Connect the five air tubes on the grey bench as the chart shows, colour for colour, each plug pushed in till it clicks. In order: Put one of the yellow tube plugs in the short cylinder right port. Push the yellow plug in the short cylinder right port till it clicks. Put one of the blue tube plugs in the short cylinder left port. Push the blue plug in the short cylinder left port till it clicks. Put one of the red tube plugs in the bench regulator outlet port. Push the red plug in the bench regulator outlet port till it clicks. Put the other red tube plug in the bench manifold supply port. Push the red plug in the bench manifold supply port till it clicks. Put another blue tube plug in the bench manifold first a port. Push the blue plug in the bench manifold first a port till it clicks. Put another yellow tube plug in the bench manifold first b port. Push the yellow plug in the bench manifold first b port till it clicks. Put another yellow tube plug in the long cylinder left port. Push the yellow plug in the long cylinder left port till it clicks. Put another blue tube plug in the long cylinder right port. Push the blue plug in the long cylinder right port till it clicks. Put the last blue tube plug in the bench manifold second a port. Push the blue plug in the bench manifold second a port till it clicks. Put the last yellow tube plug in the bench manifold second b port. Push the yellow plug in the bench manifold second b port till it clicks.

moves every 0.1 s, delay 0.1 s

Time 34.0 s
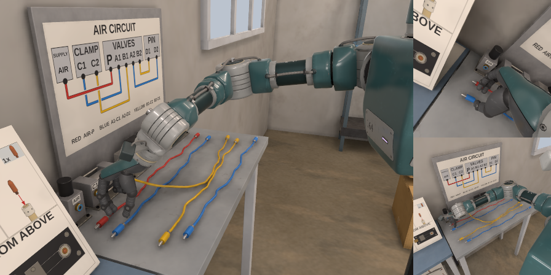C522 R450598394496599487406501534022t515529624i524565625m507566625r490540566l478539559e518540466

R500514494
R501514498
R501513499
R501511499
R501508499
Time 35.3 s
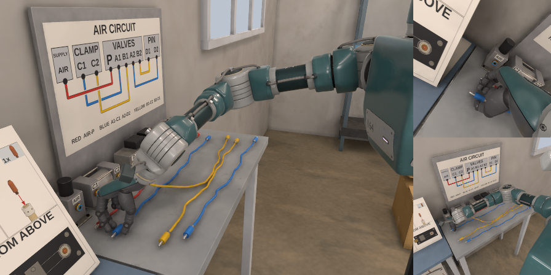C522 R450606392496599487406500533021t515529624i524565625m506564624r490540566l478539559e518545464

Rt500504500i500496500m500497501
Rt500504500
Rt500504500i500496500m500496500
Rt500504500i500496500m500496500
Rt500504500i500496500
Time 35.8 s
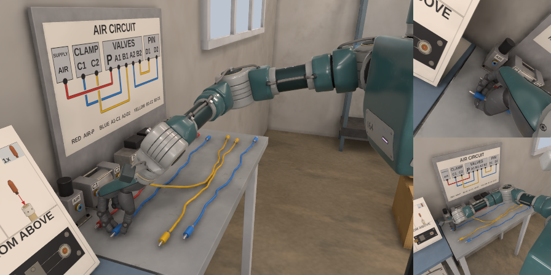C522 R450606393496599487406500533013t515533624i524561625m506561625r490540566l478539559e518545464

R502502499t499500500i499500500m500501501
Rt500508497i499497499m500498499r500500499
Rt501517494i499493497m500494497r500500497l501500497
Rt502522491i499490496m500491496
Rt502520492r500500497
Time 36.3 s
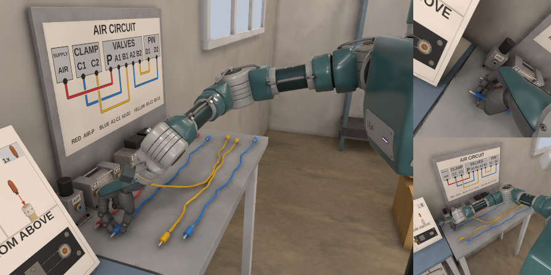C522 R450606393496599487406501533009t515535624i524559625m506560624r490540564l479539558e518545464

Rr500500497l501501498
R502500499t502519493i498490497r500500497l501501498
R501494499r500500497l500500498e499493501
R501486501500501500500r500500497l500500498
R500483503500508501500
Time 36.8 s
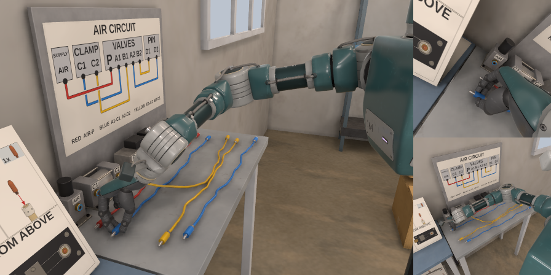C522 R450603393496599487406501534009t515536624i524559625m507560624r490540560l479540554e517542464

R499487505499515500500m499490496r500501498l500501498
R498491506499518500500
R498494506499519500500
R499496507499519500500t503519493m499491496r500501499l500501499
R499497507499519500500e497500490
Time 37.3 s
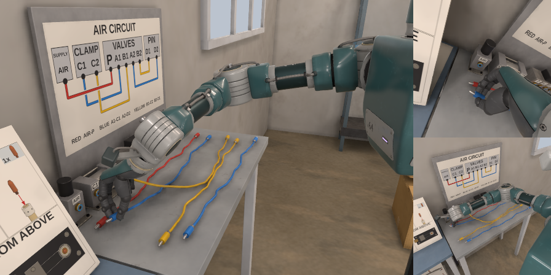C522 R449599396492599486419502559009t515536624i524559625m506559625r490541558l479541552e516542461

R499497506499519500500e496499488
R499498505499519500500r499501499e497501488
R499498505499519500500
R499499506499519500500
R499499506499519500500
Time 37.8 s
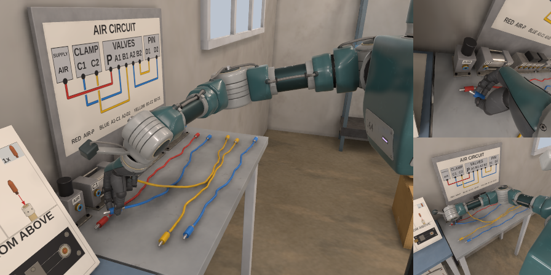C522 R447598400488598487445504583009t515536624i524559625m506559625r490542556l478542551e515543456

R499499506499519500500
R498499505499519500500
R498499505499519501500
R499499506499519501500
R499499506499519500500e497498485
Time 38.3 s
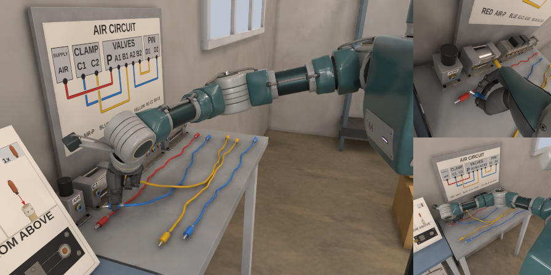C522 R446598404483598490481507598009t515536624i524559625m506559625r490542556l478542551e514545448

R498499506499519500500
R498498506499519500500
R498499506499519500500
R498499507499519500500
R497500507499519500500
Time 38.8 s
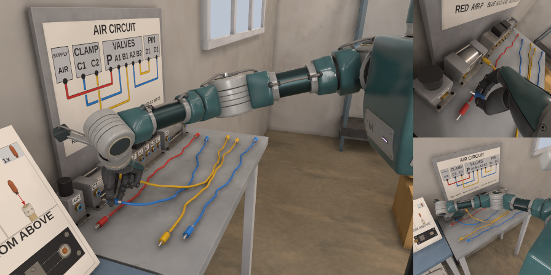C522 R444598408481598493513509599009t515536624i524559625m506559625r490542556l478542551e513545442

R496500509499518500500e497490482
R495500510500511500500e497485489
R494499510500504501500e497488495
R497500507500501500500
hold
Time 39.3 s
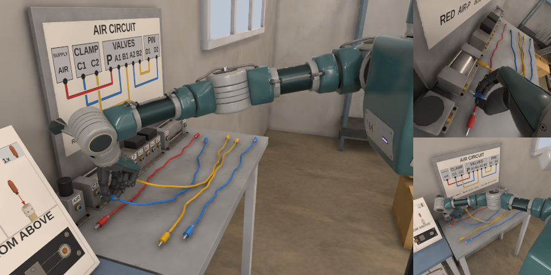C522 R441598413480598496534511594009t515536624i524559625m506559625r490542556l478542551e512540436

hold
hold
R500500500500500499500
R499500502499500498500
R498500501
R498500500
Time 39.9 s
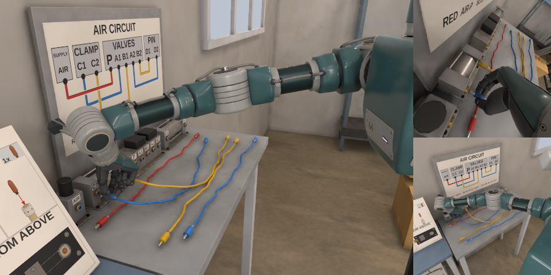C522 R440598414482598496534510593009t515536624i524559625m506559625r490542556l478542551e512540434

hold
R500499500
R500499500
R499499501
R499499501
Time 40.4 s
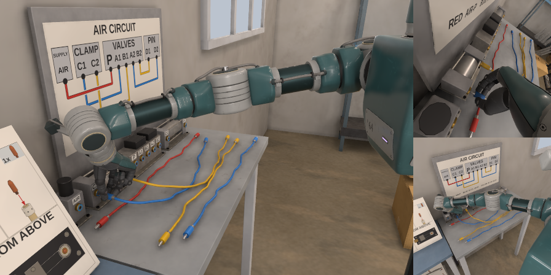C522 R439599414482598495534511594009t515536624i524559625m506559625r490542556l478542551e512539433

hold
R499499500
hold
hold
R501499500
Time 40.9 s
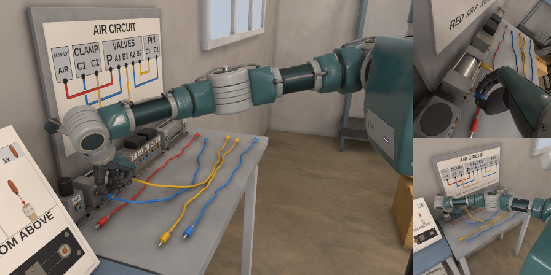C522 R439598414482598495534510594009t514536624i524559625m506559625r490542556l478542551e512539431

R503499499
hold
hold
hold
hold
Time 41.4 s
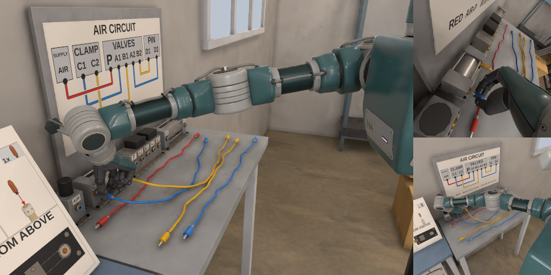C522 R439598414482598496534510594009t515536624i524559625m506559625r490542556l478542551e512539433

R503499500
hold
hold
Rt504519493i498490496m500490495r500501499
hold
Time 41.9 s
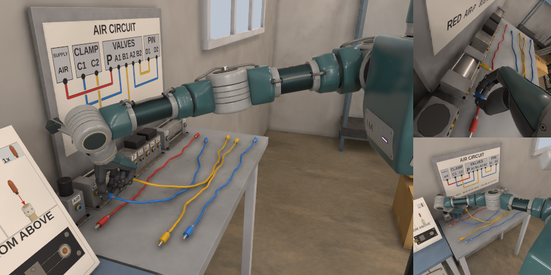C522 R439598415482598496534510594009t515536624i524559625m506559625r490542556l478542551e512540434

hold
R502499499
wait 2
R501499499
R500499500
R499499500
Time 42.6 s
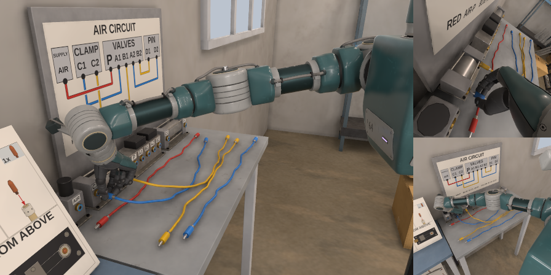C522 R439598414482598496534510594009t516535624i524559625m507559624r490543556l478542551e512539433

R499499500
hold
R500500500
hold
R501499500
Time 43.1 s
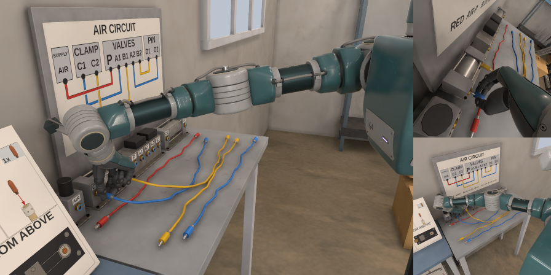C522 R438598415482598495534511594009t515535624i524558625m507559624r490543556l478542551e512539432

hold
hold
R500499501500501500500
R498499502
R497499502
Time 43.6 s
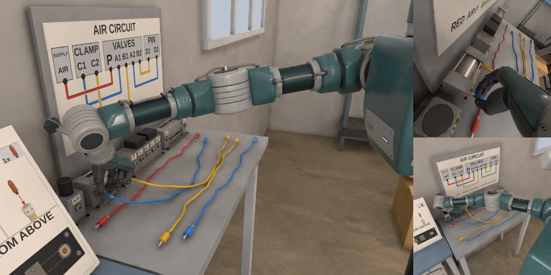C522 R438598415482598496534510593008t515535624i524558625m507559624r490543556l478542551e512539430

R497499502t504515495i498493497m499493496
Rt502505499i500498499m500497499
Rt500499500i500501500m500501500
Ri501501500m500501500
Rt501499500i500502500m500502500
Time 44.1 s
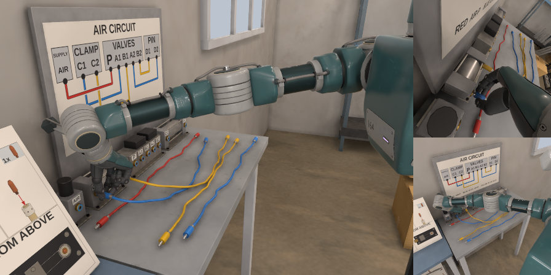C522 R437598415482598496534510593011t514534624i524559625m507560624r490543556l478542551e512539429

Rt501499500i500503500m500503500
Rt501498499i500503500m500503500
Rt501497499m500501500
Rt501498500
R502499499i500501500m500501500r500499502l500499502
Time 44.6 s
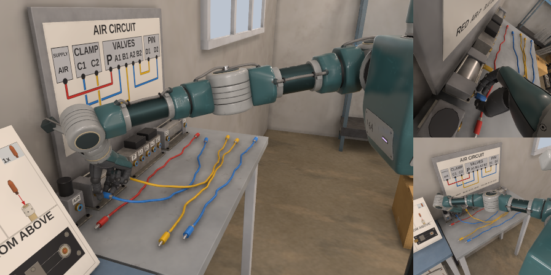C522 R436598416482598496535510593017t515531624i524562625m507563624r490543556l478542551e512539429

R503499499i500502501m500501501r500499504l501497503
R506499497500503503500r500497505l501498505
R510500496500507505500m500501501r500499506l500499503
R512500496500509505500t500499500r500500504l500500502
R512500495500509505500r500501503l500500502
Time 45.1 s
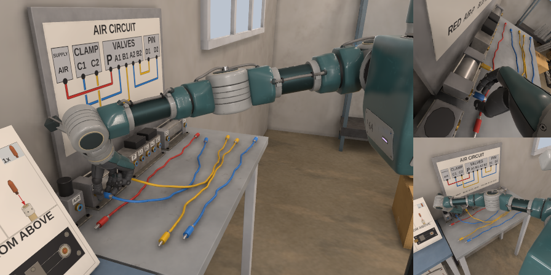C522 R439598415477597497540512591020t515529624i524565626m507564625r490540562l478539556e512540434

R510501496499509506500r500500502
R508502496499510507500r500500502l500500502
R507501497500511507500
R507501496500510506500r500500501l501500502
hold
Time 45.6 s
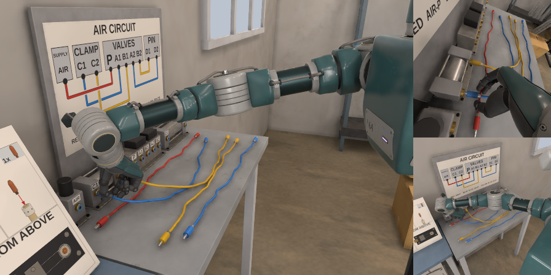C522 R442599413467594501553518583021t515529624i524565626m507564625r490541565l478539558e512543438

R503500499500502501500
hold
hold
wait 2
R500499499
hold
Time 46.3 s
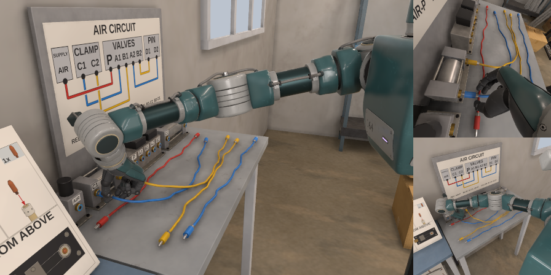C522 R443599413464593502557520580021t515529624i524565626m507564625r490541566l479539560e512544439

hold
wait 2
R502499500
Rt500502500i500496500m500497500e499496500
R502499500t500504500i500494500m500495500
Ri500494500m500495500
